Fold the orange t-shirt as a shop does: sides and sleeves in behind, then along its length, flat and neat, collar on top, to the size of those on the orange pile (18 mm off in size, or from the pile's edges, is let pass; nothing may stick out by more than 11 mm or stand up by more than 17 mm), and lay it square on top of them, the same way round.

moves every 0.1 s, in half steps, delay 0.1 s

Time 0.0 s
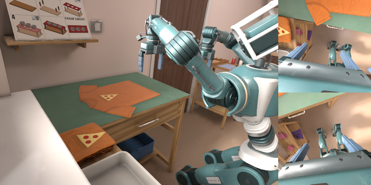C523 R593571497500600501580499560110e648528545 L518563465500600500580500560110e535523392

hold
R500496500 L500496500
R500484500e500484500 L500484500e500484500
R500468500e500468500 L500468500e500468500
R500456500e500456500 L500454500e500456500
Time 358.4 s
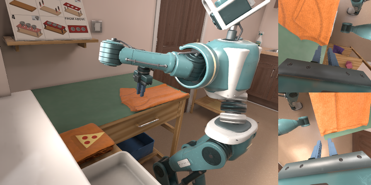C523 R595604550494600507438491578022e668535569 L509605482495600506562508422022e478534414

B505500500
B517500500
B532500500
B543500500
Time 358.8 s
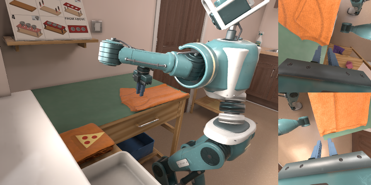C523 R594604552494600507438491578022e666535571 L508605484494600507562509422022e476534416

R498502502 B544500500
B533500500
B516500500
hold
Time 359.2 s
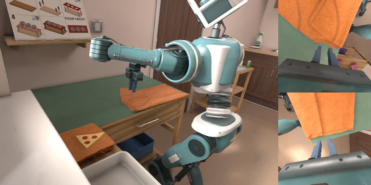C523 R582605565495600507438492578022e655535584 L496605498495600506562508422022e465534429

hold
hold
hold
hold
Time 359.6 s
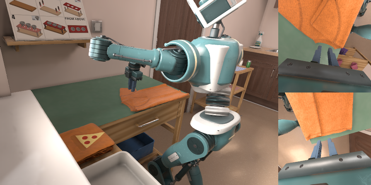C523 R582604565494600507438491578022e655535585 L496605498494600507562509422022e465534429

R497502503500500500516 L498500508500500500516
R494504509 L496502520
R489506514 L491504531
R486508517498500500500 L490506539498500498500
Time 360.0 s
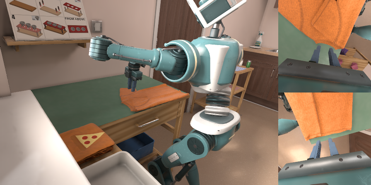C523 R582605566494600507438491578030e654535585 L496605499494600507562509422032e465534431

R481510522498500498500 L487506550
R480512528498500498500 L483506560498500500500
R478512528 L482506564498500500500
R478512528498500500500 L482508564498500498500
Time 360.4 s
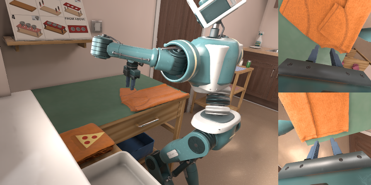C523 R578607571496600506438493578038e651535586 L493607510495600505562507422038e465534441

R478512528496500499500 L482508564498500498500e508498559
R478512528 L482508564498500498500
R478512528498500498500 L484506564
R478512528498500498500 L483508562498500498500
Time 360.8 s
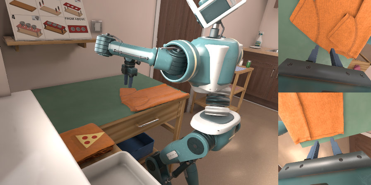C523 R573610577497600504438495578038e646536587 L489608523497600503562505422038e466534453

R478512528 L482506564
R478512528498500500500e472500504 L482506564498502500500
R477512530498500500500e477498503 L484506564498502500500
R477512530498500498500 L484508564498500498500
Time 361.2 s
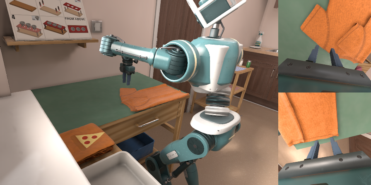C523 R568612583498600502438497579038e641537588 L485610537498600502562503421038e469537465

R480512528498500498500 L482508564e525514554
R478510526 L483506562500500498500e529506557
R480512524498500500500 L486508554
R483510521 L488506545498500500500
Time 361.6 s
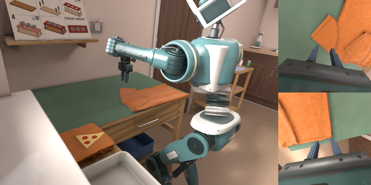C523 R564615589499600501438499578038e635537589 L481612550500600501562501421038e474539477

R488506516 L490502535
R492504510500500500500 L493502523500500500500
L497502512
L499500504
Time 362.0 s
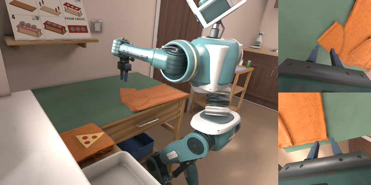C523 R561616592500600500438500579038e632539589 L479613558500600500562500421038e479542485

hold
hold
R500504500500500500496 L498506502
R500508500 L498512502
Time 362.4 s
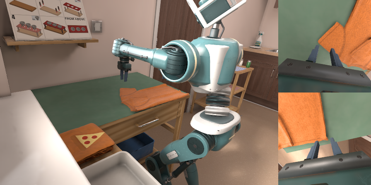C523 R561616593500600500438500579038e632539589 L479613558500600500562500421038e480542485

R502514500 L498520502
R502518502 L498526502
R502524502 L498532502
R502528500 L497536503
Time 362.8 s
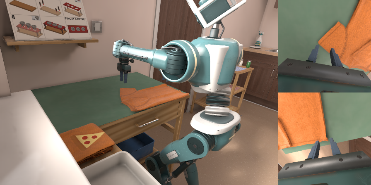C523 R561619593500600500438500579034e632540589 L479616559500600500562500421038e480544486

R504530501 L497540503
R504528501 L497540503
R502524500 L498536502
R500520500 L498528502
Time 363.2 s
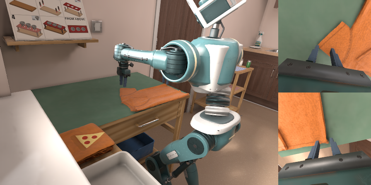C523 R562625593500600500438500579034e631543590 L478624559500600500562500421038e481549487

R500514502 L498520502
R502510500 L498514502
R502506500 L500508500
hold
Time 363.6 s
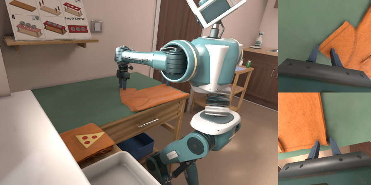C523 R562628593500600500438500579034e631545590 L478629560500600500562500421038e483552488

hold
hold
R500500500 L500502500
R500504500 L500504500
R500506500 L500506500
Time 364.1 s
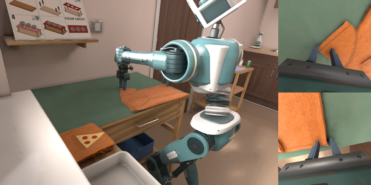C523 R562629593500600500438500579034e631545590 L478630560500600500562500421038e483552488

R500508500 L500506500
R500506500 L500508500500500500497
R500508500 L500508500500500500496
L500508500
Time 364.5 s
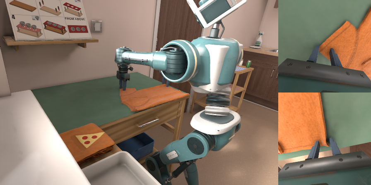C523 R562630593500600500438500579034e631545590 L478631560500600500562500421034e483553488

L500508500500500500503
hold
hold
hold
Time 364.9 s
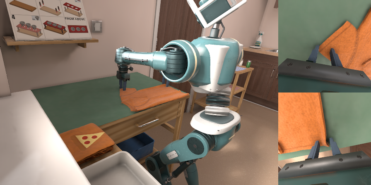C523 R562630593500600500438500578034e630545590 L478631560500600500562500421037e483553488

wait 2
R500508500500500500490 L500508500500500500490
L500508500500500500490
R500506500 L500508500500500500490
L500508500498500500497
hold
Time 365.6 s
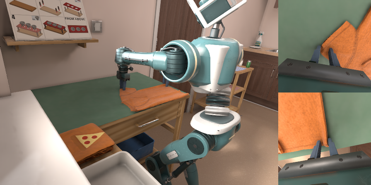C523 R562630593500600500438500578024e630546590 L478631560500600501562501421026e483553488

L500506500500500500500
hold
L500508500
hold
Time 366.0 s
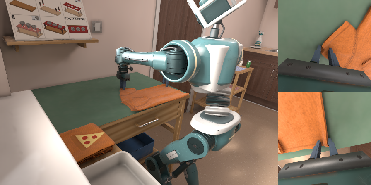C523 R562630593500600500438500578024e630546590 L478631560500600500562500421025e483553488

hold
R500508502500502500490 L500508500500500500490
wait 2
R500506502502500500497 L498506500498500500497
hold
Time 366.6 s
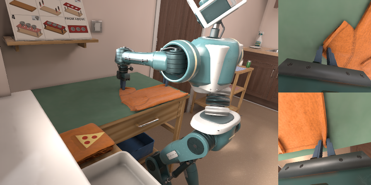C523 R562630593500600500439500579014e630546590 L478631560500600501562501421015e483553488

R500508502500500500500 L500508500500500500500
hold
R502506502
hold
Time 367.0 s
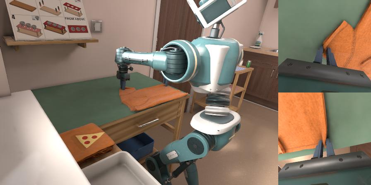C523 R562630593500600500438500579012e630546590 L478631560500600501562500421013e483553488

hold
R500506502500500500494 L500508500500500500493
R500506502500500500494 L500508500500500500493
R500508500500500500495 L500508500500500500493
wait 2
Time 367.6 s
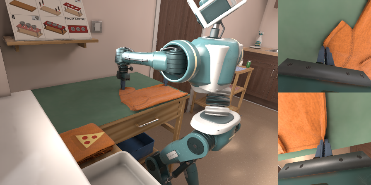C523 R562630593500600500438500579004e630546590 L478631560500600501561501421004e483553488

hold
R502506500
hold
hold
R500508500 L498506498
hold
L498508500
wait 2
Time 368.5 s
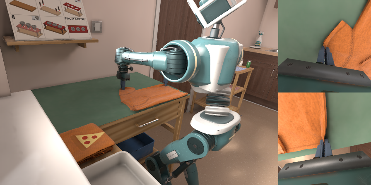C523 R562630593500600500438500579004e630546590 L478631560500600501561501421004e483553488

hold
hold
R502506500
hold
hold
R500508500
hold
hold
hold
hold
hold
hold
hold
hold
hold
hold
hold
hold
hold
R502506500
hold
R500508500
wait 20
R500504502 L498506500
R497500505 L496502501502500502500
R494494507 L493496505503498505500
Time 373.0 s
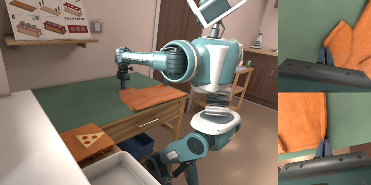C523 R562630593500600500438500579004e630546590 L478631560500600501561501421004e483553488

R492490509 L488490508505498507500
R487488512502500502500 L488488510509500508500
R484490515503500503500 L485490511510500508500
R480494518507500506500 L483492511512500509500
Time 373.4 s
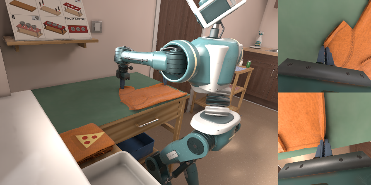C523 R560628595500600500438500579004e629545590 L476629561496600505562506422004e482552487

R479496520509500506500 L483494513512500511500
R478498518509500506500 L481496514512500511500
R477498520509500508500 L481498514512500509500
R480498518507500506500 L481498512512500509500
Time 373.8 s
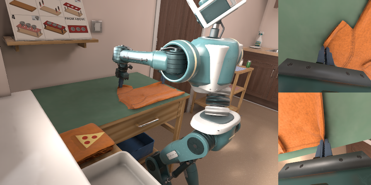C523 R556627599496600506438493578004e627545590 L472628564489599513561517423004e480551485

R482500517505500505500 L485498511510500508500
R485500511505500503500 L488500510507500506500
R490500510503500503500 L490502506503500503500
R493500505
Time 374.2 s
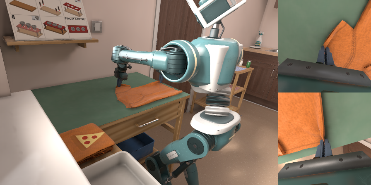C523 R552627602492599510439487578004e626546590 L469627566484597520560526424004e479551484

L498500502502500500500
hold
L500500500
hold
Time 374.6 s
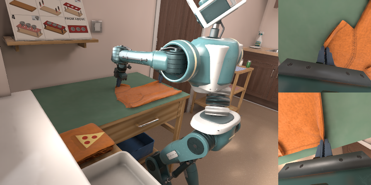C523 R551627603492599511439486578004e625546589 L468627567483596521560527424004e479551484

hold
R500498500 L500494500
R500496500502500500500 L500488498498500500500
R502494500503500503500 L502480498
R502494498 L503476497498500500500
